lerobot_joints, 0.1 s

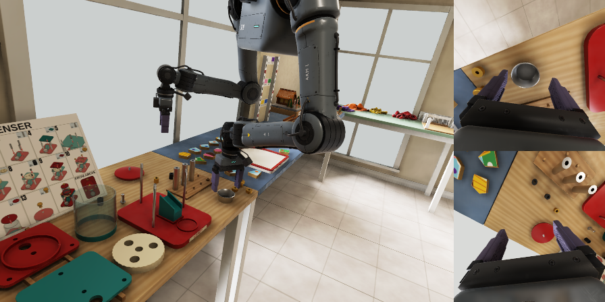R joints -18 4 -7 120 6 -102 2, 322 -224 204, 0 0 -100, 0 100 0, 94. L joints -7 26 -70 104 -9 -77 5, 107 40 64, 0 0 -100, 97 24 0, 86. Torso joints 786. Base. Camera 409 929 550, -29 -89 -35, -96 26 12
{"right_j1.pos": -18.0, "right_j2.pos": 3.5, "right_j3.pos": -6.7, "right_j4.pos": 120.4, "right_j5.pos": 5.7, "right_j6.pos": -102.2, "right_j7.pos": 1.9, "right_grip.pos": 100, "left_j1.pos": -6.9, "left_j2.pos": 26.4, "left_j3.pos": -70.4, "left_j4.pos": 104.4, "left_j5.pos": -8.9, "left_j6.pos": -77.3, "left_j7.pos": 4.8, "left_grip.pos": 91, "t1.pos": 786.1, "forward.pos": 0.0, "left.pos": 0.0, "turn_left.pos": 0.0}

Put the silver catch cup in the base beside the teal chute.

{"right_j1.pos": -18.0, "right_j2.pos": 3.5, "right_j3.pos": -6.7, "right_j4.pos": 120.4, "right_j5.pos": 5.7, "right_j6.pos": -102.2, "right_j7.pos": 1.8, "right_grip.pos": 100, "left_j1.pos": -6.2, "left_j2.pos": 25.4, "left_j3.pos": -72.2, "left_j4.pos": 103.6, "left_j5.pos": -7.7, "left_j6.pos": -77.6, "left_j7.pos": 5.7, "left_grip.pos": 91, "t1.pos": 786.1, "forward.pos": 0.1, "left.pos": -0.1, "turn_left.pos": 0.0}
